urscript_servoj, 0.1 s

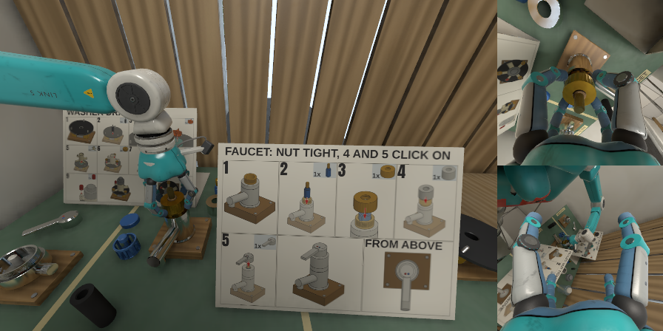R joints 57 45 -9 117 123 -82 58, 322 -104 560, -23 87 -43, 93 33 18, 126, tips 0 -73 123, 72 0 123, 0 72 123, -72 0 123. L joints 46 60 -64 115 -113 82 -25, 376 274 134, 0 0 -100, 4 -100 0, 52, tips 0 33 123, 32 0 123, 0 -33 123, -33 0 123. Torso joints 579. Base. Camera 161 30 396, 80 28 -52, 33 -94 0
servoj([0.9980, 0.7866, -0.1616, 2.0454, 2.1492, -1.4263, 1.0176]) # right
rq_move(0) # right
set_thumb([0.000, -0.073, 0.123]) # right
set_index([0.072, 0.000, 0.123]) # right
set_middle([0.000, 0.072, 0.123]) # right
set_ring([-0.072, 0.000, 0.123]) # right
servoj([0.7978, 1.0428, -1.1118, 2.0002, -1.9769, 1.4231, -0.4348]) # left
rq_move(150) # left
set_thumb([0.000, 0.033, 0.123]) # left
set_index([0.032, 0.000, 0.123]) # left
set_middle([0.000, -0.033, 0.123]) # left
set_ring([-0.033, 0.000, 0.123]) # left
set_torso([0.579])
set_base([0.000, 0.000, 0.0000])

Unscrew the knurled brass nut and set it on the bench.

servoj([0.8425, 1.0579, -1.1724, 2.0017, -1.9603, 1.3850, -0.8879]) # left
set_index([0.033, 0.000, 0.123]) # left
